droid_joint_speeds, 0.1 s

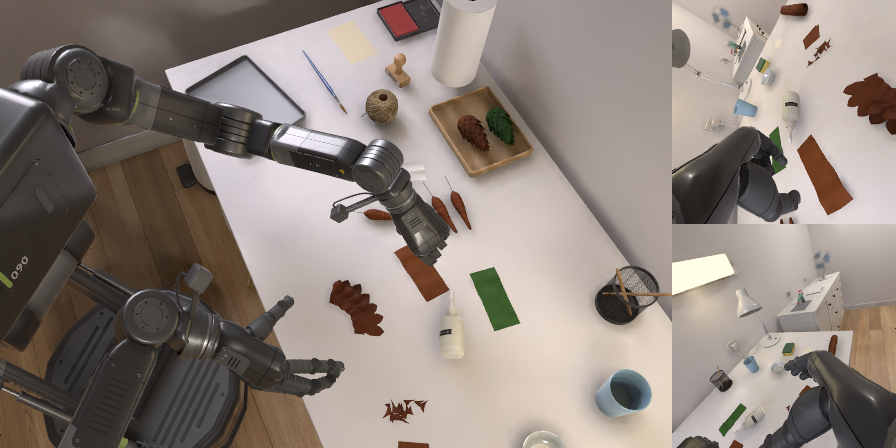R joints 91 29 -91 124 -155 81 -25, 496 21 323, 46 70 -55, 83 -56 -1, 96, tips 15 -12 123, 21 106 124, 4 106 125, -13 107 122, -28 104 102. L joints 34 29 -13 82 -143 67 141, 596 332 82, 21 29 -93, -77 63 2, 22, tips 15 -21 125, 15 -72 126, 6 -44 74, -10 -40 66, -22 -38 59. Torso joints 292. Camera 624 -231 1165, -16 45 -88, 93 36 1

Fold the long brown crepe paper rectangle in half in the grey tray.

[0.00, 0.00, 0.00, 0.00, 0.00, 0.00, 0.00, 0.00, 0.000, 0.000, 0.000, 0.000, 0.000, 0.000, 0.000, 0.000, 0.000, 0.000, 0.000, 0.000, 0.000, 0.000, 0.000, 0.00, 0.00, 0.00, 0.00, 0.00, 0.00, 0.00, 0.78, 0.000, 0.000, 0.000, 0.000, 0.000, 0.000, 0.000, 0.000, 0.000, 0.000, 0.000, 0.000, 0.000, 0.000, 0.000, 0.000]
